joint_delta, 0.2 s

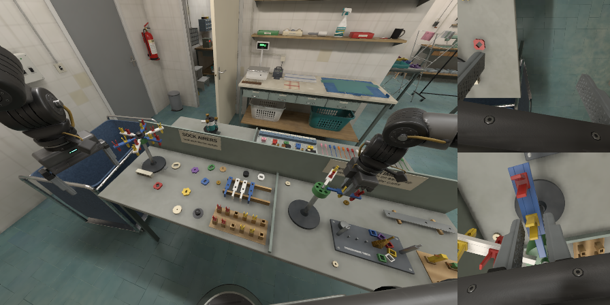R joints 122 68 -135 113 -72 5 64, 414 -489 1119, 0 0 -100, -92 38 0, 24. L joints 135 47 -126 119 -76 25 -151, 449 353 1270, 0 0 -100, -81 59 0, 110. Torso joints 922. Base. Camera 132 -8 1622, 72 -7 -69, -10 -99 0

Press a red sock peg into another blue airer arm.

R500499500501500499501500 B500500500
